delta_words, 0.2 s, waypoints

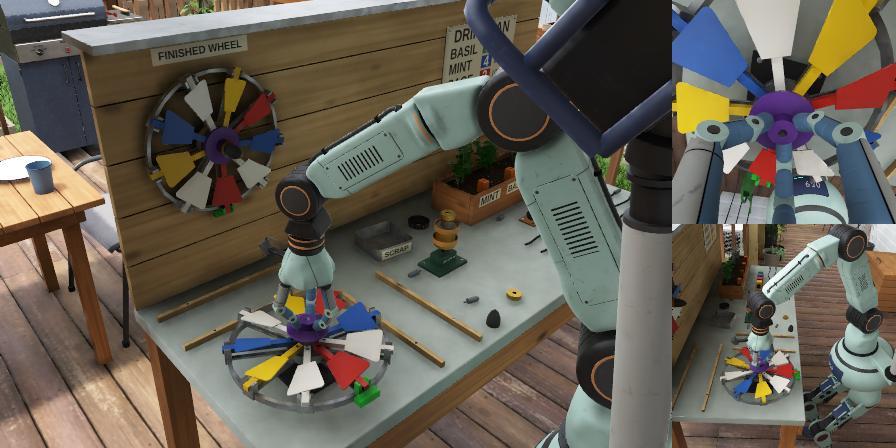R -47 645 810, 0 100 1, 91 0 42, 23, tips 0 -20 145, 16 9 146, -17 10 146. Base. Camera 1607, 0 49 87, 100 0 0

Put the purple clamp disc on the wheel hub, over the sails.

R down 5 tipaway 0 close 15t500520490i474486484m524486484 B500500500
